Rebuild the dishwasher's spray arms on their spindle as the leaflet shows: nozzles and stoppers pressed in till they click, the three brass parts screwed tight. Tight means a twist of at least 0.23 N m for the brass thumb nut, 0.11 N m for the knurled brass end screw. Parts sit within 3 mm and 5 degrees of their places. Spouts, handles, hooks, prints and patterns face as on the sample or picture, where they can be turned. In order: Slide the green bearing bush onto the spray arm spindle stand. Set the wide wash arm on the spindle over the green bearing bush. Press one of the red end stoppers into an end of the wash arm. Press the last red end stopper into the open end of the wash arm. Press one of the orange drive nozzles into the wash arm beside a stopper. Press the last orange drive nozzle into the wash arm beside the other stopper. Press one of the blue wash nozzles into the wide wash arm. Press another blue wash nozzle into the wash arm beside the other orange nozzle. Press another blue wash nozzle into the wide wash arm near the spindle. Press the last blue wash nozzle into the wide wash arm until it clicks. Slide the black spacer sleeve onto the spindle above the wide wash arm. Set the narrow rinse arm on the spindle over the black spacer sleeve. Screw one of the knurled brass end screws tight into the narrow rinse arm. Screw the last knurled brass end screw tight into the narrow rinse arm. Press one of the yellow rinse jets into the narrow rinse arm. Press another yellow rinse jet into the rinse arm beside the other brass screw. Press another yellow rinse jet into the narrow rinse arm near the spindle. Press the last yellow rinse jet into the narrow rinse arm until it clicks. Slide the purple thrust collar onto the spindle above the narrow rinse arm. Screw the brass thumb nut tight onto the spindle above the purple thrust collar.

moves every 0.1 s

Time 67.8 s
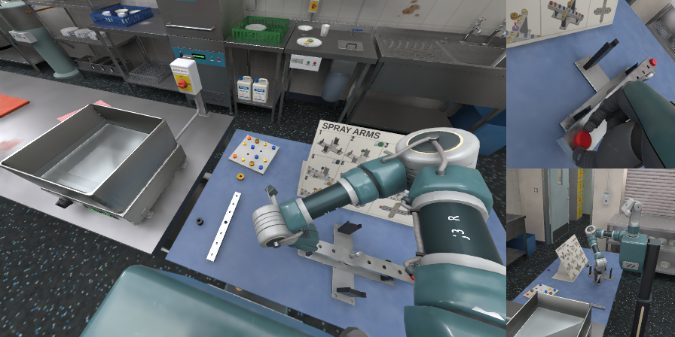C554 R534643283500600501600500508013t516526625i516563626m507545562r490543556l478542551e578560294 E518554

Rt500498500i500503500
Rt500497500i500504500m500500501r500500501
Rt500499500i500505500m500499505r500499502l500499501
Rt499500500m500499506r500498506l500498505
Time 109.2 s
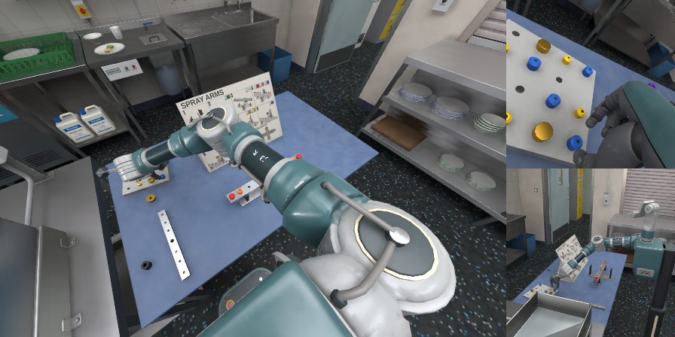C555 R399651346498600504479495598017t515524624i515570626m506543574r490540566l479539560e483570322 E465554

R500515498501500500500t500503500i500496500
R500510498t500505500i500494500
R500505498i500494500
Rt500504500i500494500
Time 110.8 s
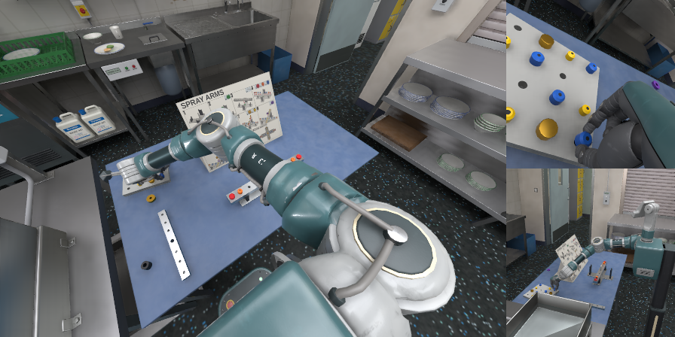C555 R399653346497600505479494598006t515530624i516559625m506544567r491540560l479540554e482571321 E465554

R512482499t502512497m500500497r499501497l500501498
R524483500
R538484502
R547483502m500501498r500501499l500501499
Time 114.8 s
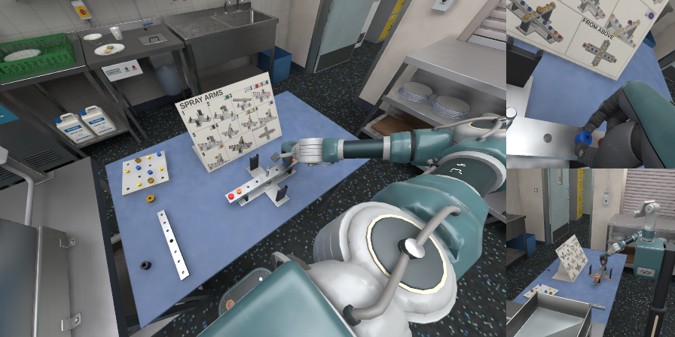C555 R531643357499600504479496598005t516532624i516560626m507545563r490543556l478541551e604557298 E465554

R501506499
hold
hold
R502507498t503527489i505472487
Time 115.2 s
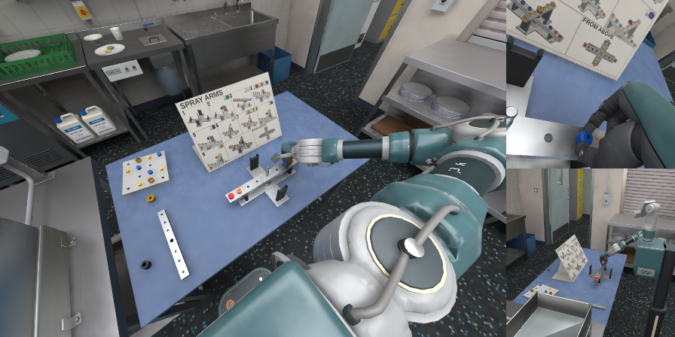C555 R532643358499600504479496598005t516532624i515560626m507545563r490543556l478541551e604557299 E465554

R502509497t504531486i507468484
R502511497
R502513497
R504514498t503530487i506467483
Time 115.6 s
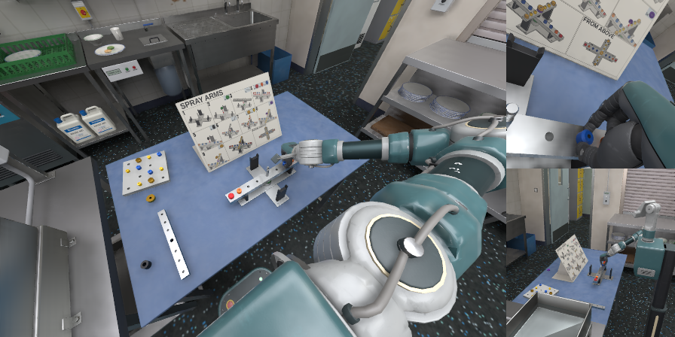C555 R532644358499600505479495598004t516533623i516560626m507545563r490543556l478541551e604557300 E465554

R504516498
R504516498
R503515498
hold
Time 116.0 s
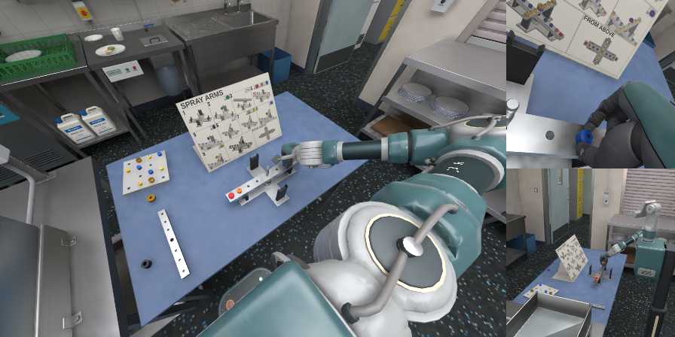C555 R532645358498600505479495598004t516533623i517560626m507545563r490543556l478541551e604557301 E465554

hold
R501510499t502523491i504474488
R500506499t501508498i501491497
R499503499t500499500i500501500
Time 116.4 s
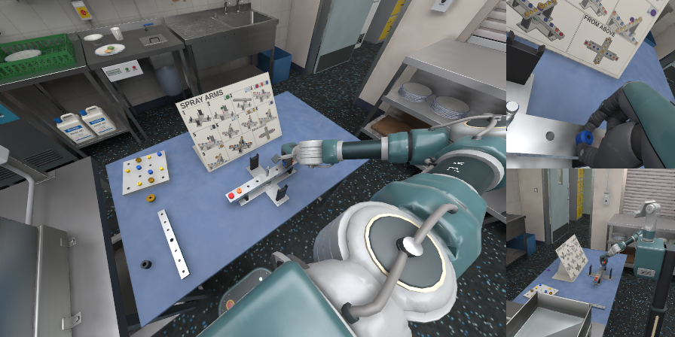C555 R532645358499600504479496598005t515532623i516560625m507545563r490543556l478541551e603557300 E465554

R499500499i500502500
R498498499t500499500i500502500
Rt500498500i500502500
R498498499t500495500i500506500m500500502r500499501l500499501
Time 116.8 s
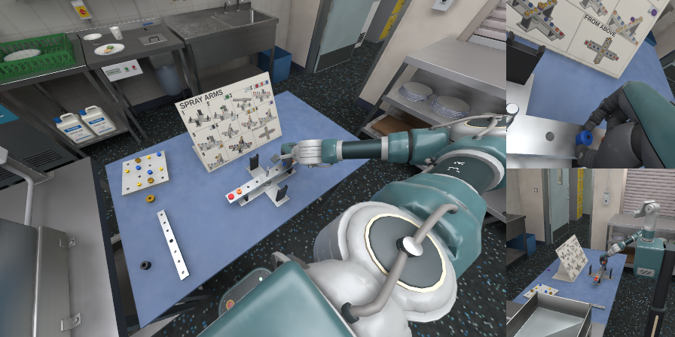C555 R532644357499600504479496598009t515530623i516563626m507545563r490543556l478541551e603557299 E465554

Rt500493501r500498504l500499504
Rt500496501i499504500m500500506r500499503l500499503
Rt500499501m500500506r500499507l501499506
Rt500501500m500500506
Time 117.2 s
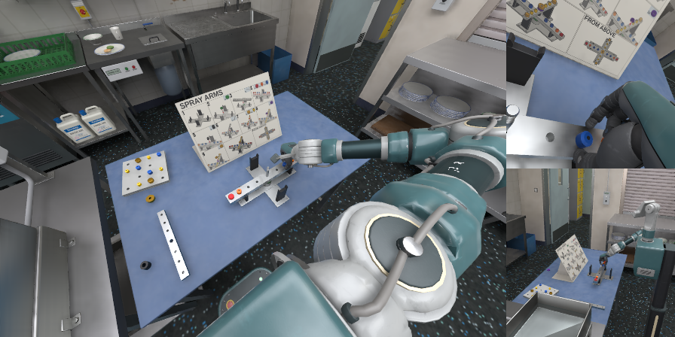C555 R531644357499600504479496598017t515525625i515568626m507544569r490541562l479540557e603557299 E465554

Rm500500503
R500499499m500500502r500500502
R500495499m500500502l500500501e502497500
R500491498r500500501
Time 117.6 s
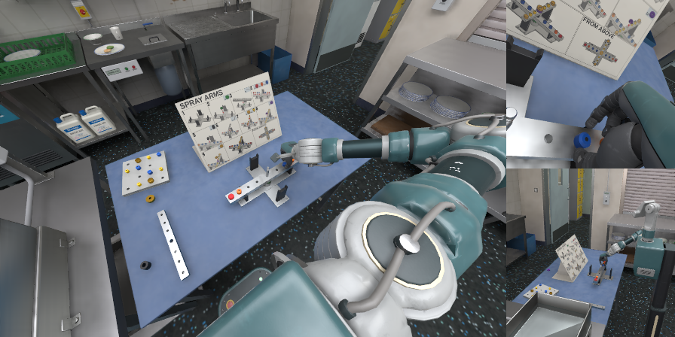C555 R531643357499600504479496598016t515526624i515568626m507544572r490541565l479539559e603557299 E465554

R500488498
R498485499t500499500i500501500m500500501
R488484499500499500500
R475485499500497500500m499499501
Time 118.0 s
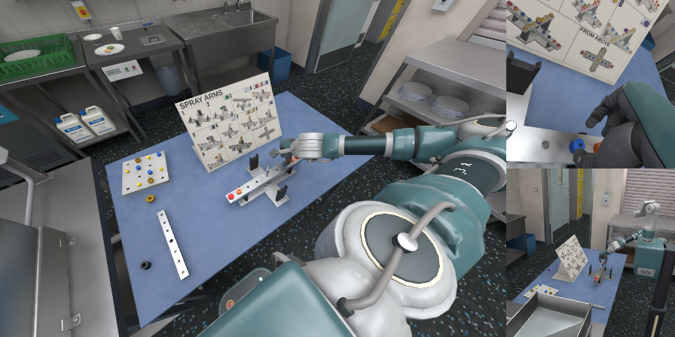C555 R528637357499600504478496597017t515525624i515569626m507544573r490541566l479539559e604556298 E465554

R460486500500496500500
R449487500501495500500
R444488499501495500500
R443490498500494500500
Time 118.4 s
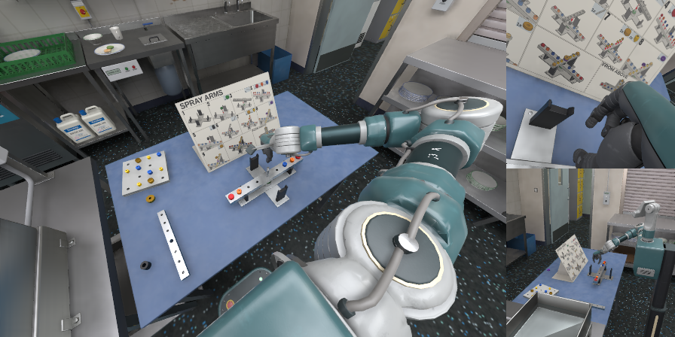C555 R508632357499600504471496596017t515525624i515569626m506543574r490541566l479539559e594556311 E465554

R443493497500494500500
R443495496500494500500e458498536
R444497495501495500500e455498533
R444499494501495501500e453499529
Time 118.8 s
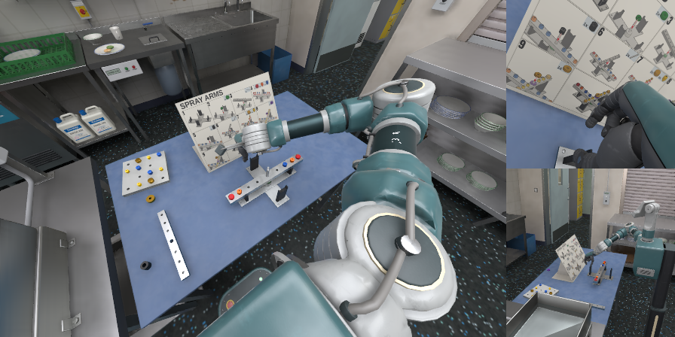C555 R488631356499600504464496593017t515525624i515569626m506543574r490541566l479539559e576556326 E465554

R443501493500494501500e450500526
R443502493500494500500e450501522
R444503494500494500500
R444505493500495501500
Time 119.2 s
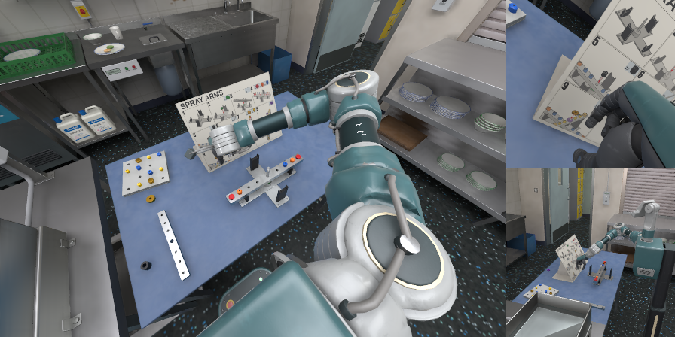C555 R462632353498600504456496590017t515525624i515569626m506543574r490541566l479539559e555557336 E465554

R444507492501495501500
R444507492501494501500
R444508493501494501500
R445510494500494500500
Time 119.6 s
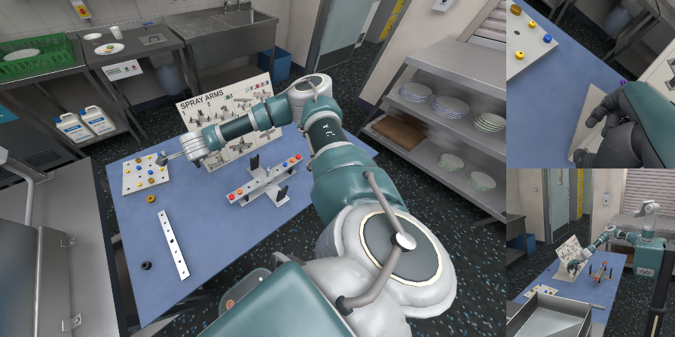C555 R441635351497600504450495586017t515525624i515569626m506543574r490541566l479539559e534560339 E465554

R445511494500494500500
R444511495501495501500
R445512495501495501500
R445512497501494501500
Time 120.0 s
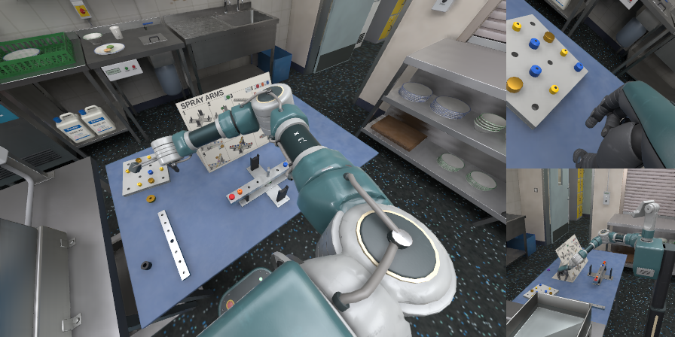C555 R415641348497600503442495581017t515525624i515569626m506543574r490541566l479539559e513565336 E465554

R445512499500494501500
R446512502500495501500
R447511505501495501500
R451510507501495501500
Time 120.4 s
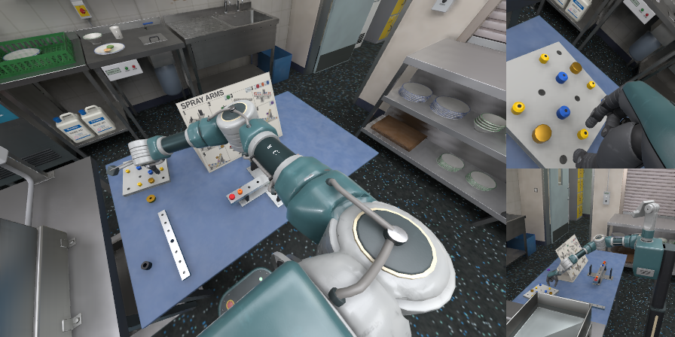C555 R393647350496600503436495576017t515525624i515569626m506543574r490541566l479539559e493570328 E465554

R462507507501496501500
R475504506501497501500
R489501504
R497500502
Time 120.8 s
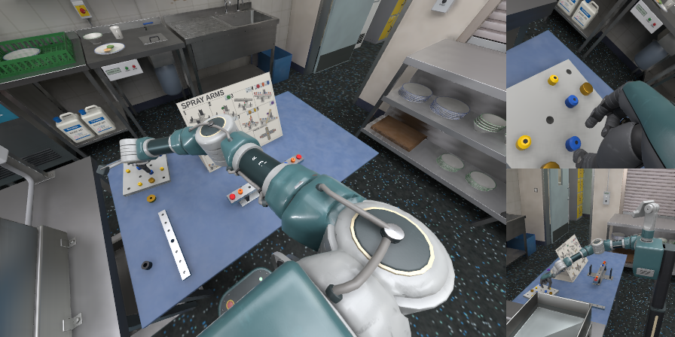C555 R384649352496600503433495574017t515525624i515569626m506543574r490541566l479539559e481574319 E465554

hold
R501499499
hold
hold
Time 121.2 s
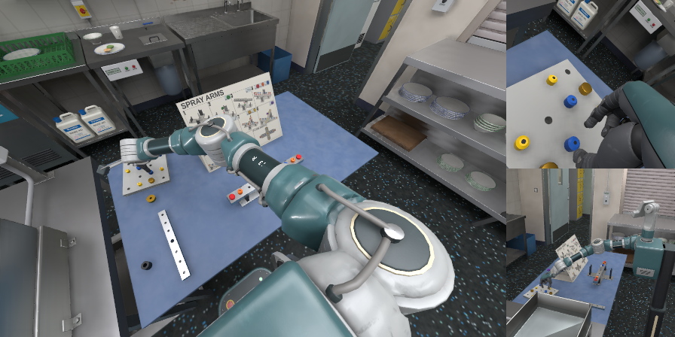C555 R384648352495600503433494574017t515525624i515569626m506543574r490541566l479539559e481574319 E465554

R500506499
R500513498
R500518497
R501516499t500503500i500496500e496516491
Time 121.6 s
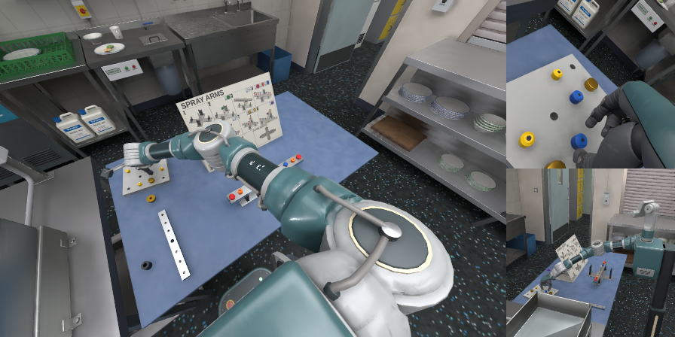C555 R384654352495600503433495574017t515525624i515569626m506543574r490541566l479539559e480577317 E465554

R501510499t500505500i500494500e498515493
R501504498i500494500e499509496
R500500498500500500500t500504500i500494500e498505496
Rt500504500i500494500
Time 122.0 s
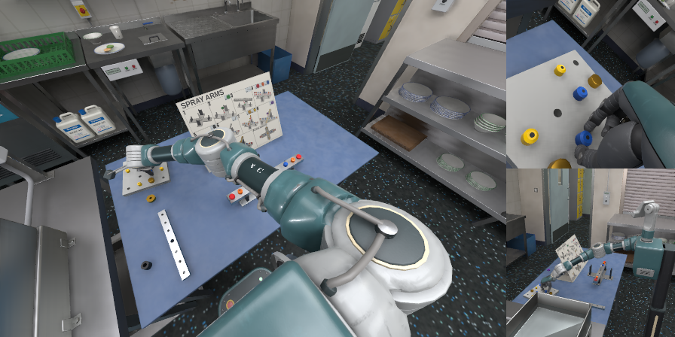C555 R384656352495600503433495574009t515530624i516563626m506543574r490541566l479539559e480580316 E465554

Ri500493500
R501500498t500501500i500496499
Rt500506498i501493497m500500499r500500499l500500499
Rt501511497i502490496m501500497r500500497l500500497
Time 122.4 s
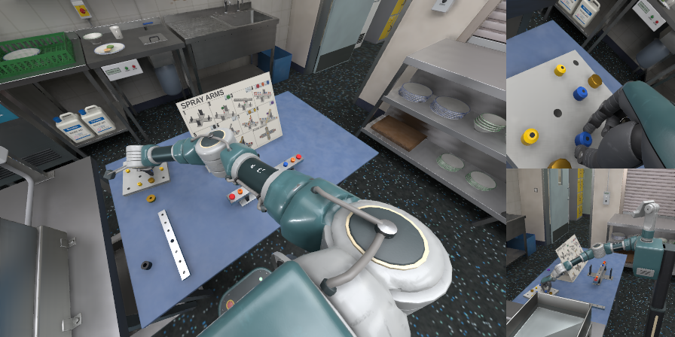C555 R384656352495600503433495574007t515530624i516560626m506543574r490541565l479539559e480581316 E465554

Rt501512496i502489496l501500497
Rt501512496i502488496m500500497r500500497
Rt501512497m500500497r500500497l501501498
Rm500500497l500500498
R501499498t501511497m500500497r500500497l500500498
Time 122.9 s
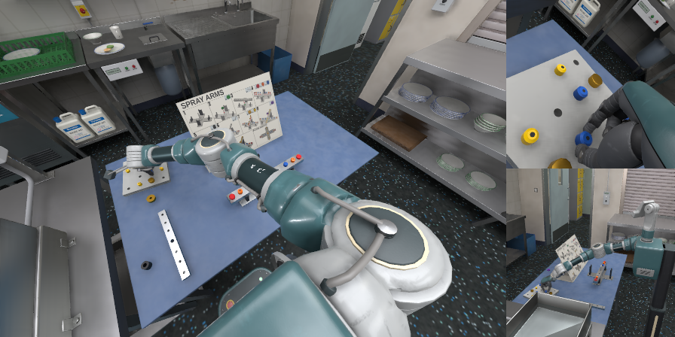C555 R384656352495600503433495574006t515531624i516560625m507544569r491541561l479540555e480581316 E465554

Rm500500497l500500498
R501499498t501512497m500500497r499501497l500501498
hold
Rm500500497l500501498
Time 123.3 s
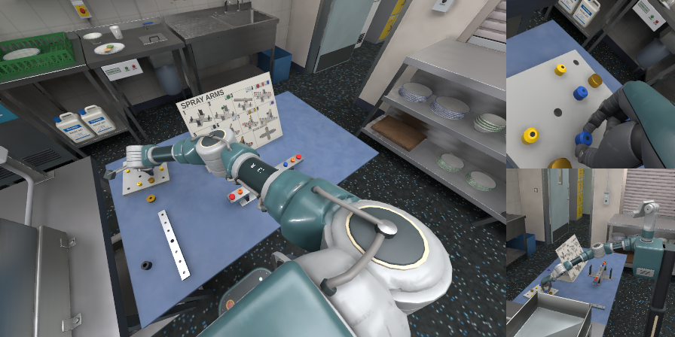C555 R384656352495600503433495574006t515531624i516560625m507544566r490541558l479541553e480581316 E465554

Rm500501498r500501498
R501497498
R501494498
R501489498
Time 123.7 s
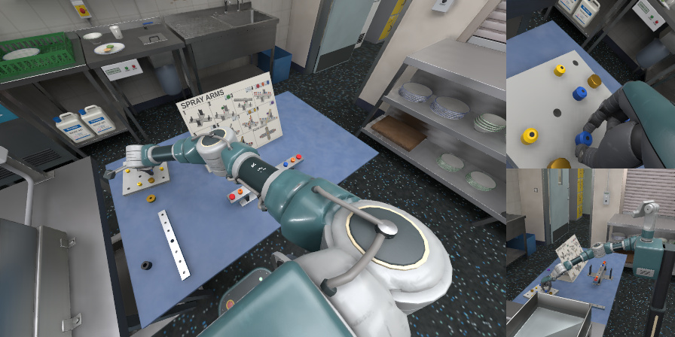C555 R384655352495600503433495574006t515531624i516560625m507545564r490542556l478541551e481580316 E465554

R501485498
R507483498
R518484495500499500500
R532487491500497500500
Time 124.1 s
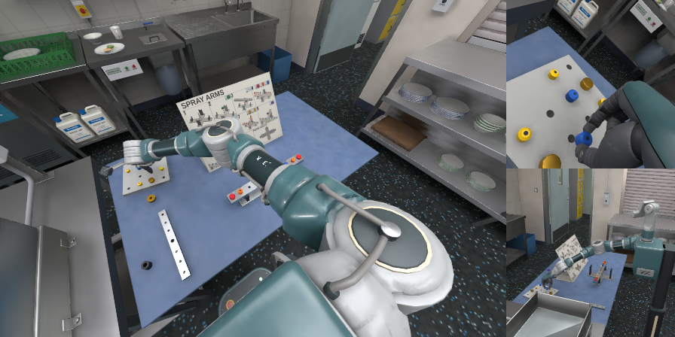C555 R386650352495600503433494574006t515531624i516560625m507545564r490542556l478541551e486576322 E465554

R544488488500497500500
R552491487500497500500
R554492486500496499500
R554493486499496499500
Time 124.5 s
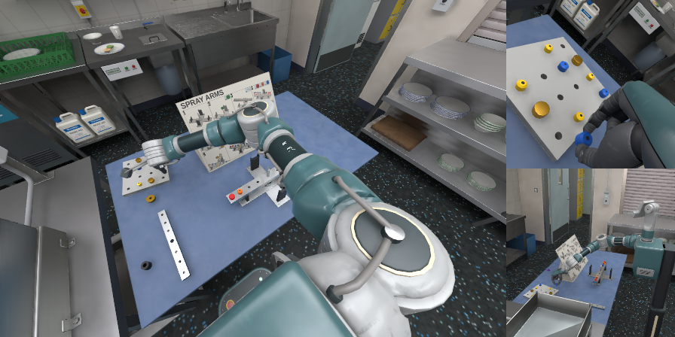C555 R407644347495600504429493570006t515531624i516560625m507545564r490542556l478541551e507572333 E465554

R554494486499496499500
R555494486500496500500
R555494487500496500500
R555494487500496499500
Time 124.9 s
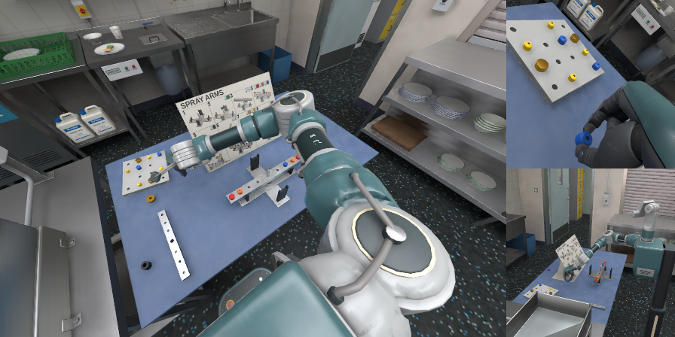C555 R429641342494600504426493567006t515531624i516560625m507545564r490542556l478541551e529569338 E465554

R554495488499496499500
R554495487499496499500
R554495488500496499500
R554494488500496499500
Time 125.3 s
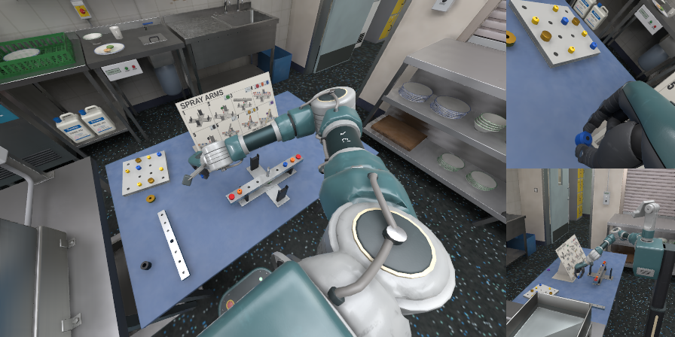C555 R452639337494600503422494562006t515531624i516560625m507545564r490542556l478541551e552566336 E465554

R554494488500496500500
R554494488500497500500
R555494487499497500500
R553494488499496499500t502512497i501489497m500501499r500501500l500501500
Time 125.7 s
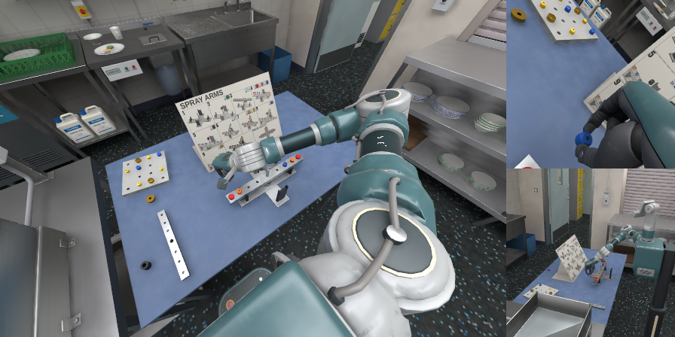C555 R474636333494600503419493558006t515531624i516560625m507545564r490542556l478541551e575562327 E465554

R550494488500496499500
R542495489500497500500
R531497491500498500500
R518499494
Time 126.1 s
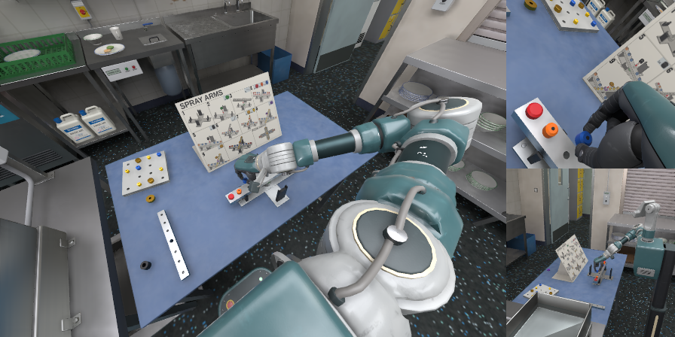C555 R492634330494600503417493555007t515531624i515560626m507546563r490543556l478542551e592558313 E465554

R507500497
hold
hold
hold
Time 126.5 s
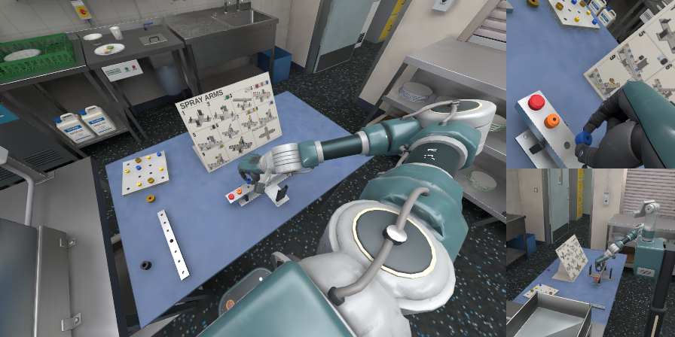C555 R494634329494600503416494554007t515531624i515560626m507546563r490543556l478542551e595558311 E465554

hold
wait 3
R499506499t502517494i503483493
R498512499t503520493i504480492
R498516499t503521493i504479492
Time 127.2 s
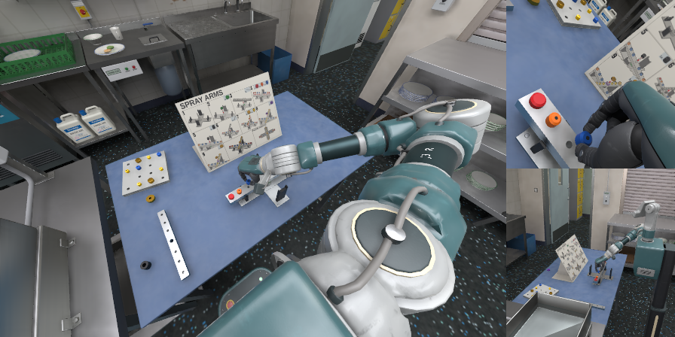C555 R494637329494600503416494555006t515532624i516559626m507546563r490543556l478542551e593558312 E465554

R499516499
R500513499
R500509498500500500500
R500507498
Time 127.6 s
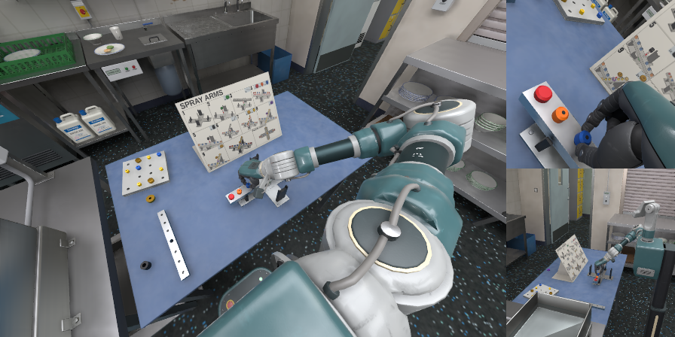C555 R493642329494600503416494554006t515532624i518559626m507546563r490543556l478542551e592560314 E465554

R501507499
R501506499
hold
Rt505521493
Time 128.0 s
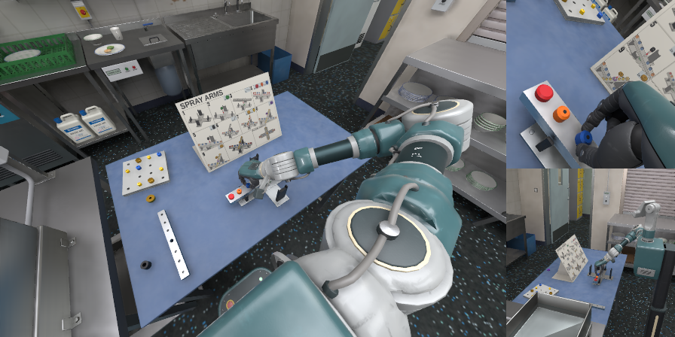C555 R493643330494600503416493554006t515532624i518559626m507546563r490543556l478542551e591560315 E465554

hold
R501505499t506524491i502476490
R501507499t507532486i504468484
R502509499t507533485
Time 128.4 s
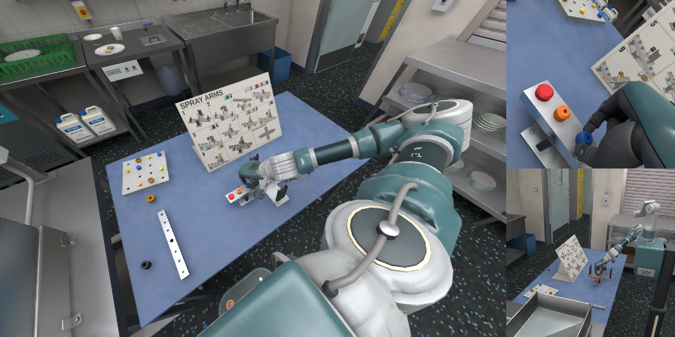C555 R493643330494600503416493554005t517532624i516559626m507546563r490543556l478542551e591560315 E465554

R503511499i507468484
R503512499
R503513499t502532486i507466483
R503515499
